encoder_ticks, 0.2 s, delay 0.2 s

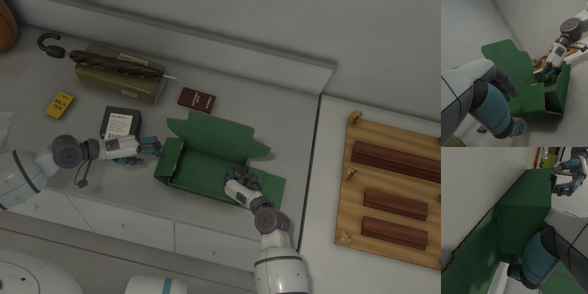R joints -10 39 3 107 86 -29 -126, 567 -388 39, 88 -14 -46, 16 99 0, 0, tips 24 44 133, 29 62 134, 8 56 78. L joints 37 38 -55 107 84 -25 -41, 557 -69 109, 20 -55 -81, -30 76 -58, 51, tips 22 -22 153, 30 -93 154, 6 -93 155. Torso joints 560. Base. Camera 31 -229 1342, 43 -5 -90, 7 -99 9
1936,2496,2083,3270,3026,1722,619,0,24,44,133,29,62,134,8,56,78,2465,2484,1420,3267,2999,1765,1581,51,22,-22,153,30,-93,154,6,-93,155,560,0,0,2048

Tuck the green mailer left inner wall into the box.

1974,2548,2056,3277,2899,1640,888,0,28,62,124,32,45,120,8,56,78,2397,2487,1454,3416,2669,1651,1895,50,22,-22,153,30,-93,154,6,-94,154,560,0,0,2048
